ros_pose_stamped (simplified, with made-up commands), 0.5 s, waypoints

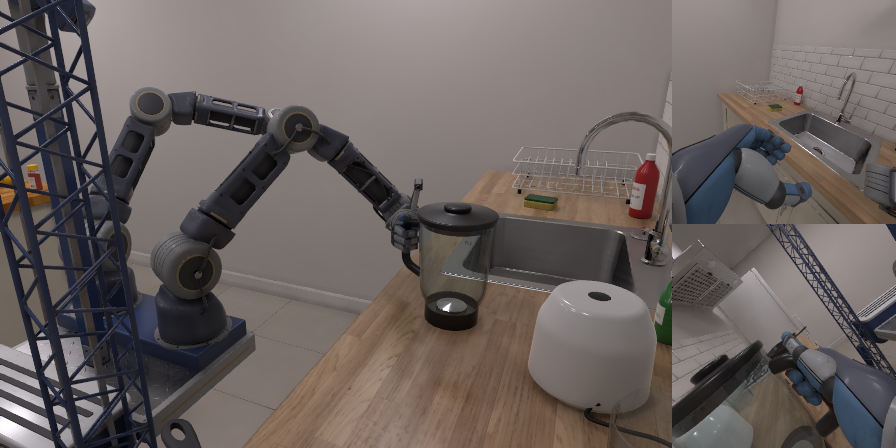R 393 -587 152, -47 -88 1, -88 47 0, 0, tips 54 80 67, 19 44 65, 4 41 60, -10 40 60. L 693 -267 229, -33 -78 -53, -92 39 0, 43, tips 13 -11 104, 18 -67 105, 3 -67 105, -10 -68 102. Camera -488 -830 491, 85 43 -32, 44 -90 -2
right_pose: {position: {x: 0.3927, y: -0.5866, z: 0.1525}, orientation: {x: 0.365, y: -0.604, z: 0.364, w: 0.608}}
right_gripper: {position: 0.0000}
right_thumb: {thumb_x: 0.0542, thumb_y: 0.0799, thumb_z: 0.0666}
right_index: {index_x: 0.0187, index_y: 0.0436, index_z: 0.0650}
right_middle: {middle_x: 0.0043, middle_y: 0.0405, middle_z: 0.0602}
right_ring: {ring_x: -0.0102, ring_y: 0.0400, ring_z: 0.0598}
left_pose: {position: {x: 0.6928, y: -0.2669, z: 0.2287}, orientation: {x: 0.485, y: -0.727, z: 0.269, w: 0.405}}
left_gripper: {position: 0.0435}
left_thumb: {thumb_x: 0.0128, thumb_y: -0.0112, thumb_z: 0.1041}
left_index: {index_x: 0.0180, index_y: -0.0672, index_z: 0.1053}
left_middle: {middle_x: 0.0031, middle_y: -0.0674, middle_z: 0.1054}
left_ring: {ring_x: -0.0103, ring_y: -0.0685, ring_z: 0.1017}

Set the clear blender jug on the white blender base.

right_pose: {position: {x: 0.3928, y: -0.5863, z: 0.1679}, orientation: {x: 0.334, y: -0.584, z: 0.392, w: 0.627}}
right_thumb: {thumb_x: 0.0538, thumb_y: 0.0800, thumb_z: 0.0668}
right_index: {index_x: 0.0187, index_y: 0.0419, index_z: 0.0609}
right_middle: {middle_x: 0.0043, middle_y: 0.0398, middle_z: 0.0560}
right_ring: {ring_x: -0.0102, ring_y: 0.0399, ring_z: 0.0557}
left_pose: {position: {x: 0.6928, y: -0.2671, z: 0.2290}, orientation: {x: 0.485, y: -0.727, z: 0.269, w: 0.405}}
left_gripper: {position: 0.0436}
left_thumb: {thumb_x: 0.0129, thumb_y: -0.0111, thumb_z: 0.1041}
left_middle: {middle_x: 0.0032, middle_y: -0.0674, middle_z: 0.1053}
left_ring: {ring_x: -0.0103, ring_y: -0.0679, ring_z: 0.1021}
